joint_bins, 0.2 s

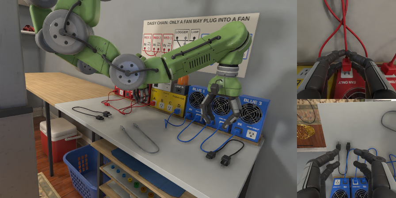R joints 44 -24 74 69 120 152 -16, 370 -455 153, 9 0 -100, 0 100 0, 36, tips 18 -26 146, 18 26 147, -18 26 147, -18 -26 146. L joints -12 9 37 55 141 112 63, 592 102 47, 17 0 -99, 3 100 1, 0, tips 18 2 146, 18 -9 147, -18 -16 146, -18 18 146. Torso joints 755. Base. Camera -188 -612 344, 74 62 -26, 65 -75 9

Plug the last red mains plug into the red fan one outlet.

128 128 128 128 128 128 128 73 128 128 128 128 128 128 128 128 128 128 128 128 128 132 125 124 129 126 129 0 128 128 128 128 128 128 128 128 128 128 128 128 128 128 128 128
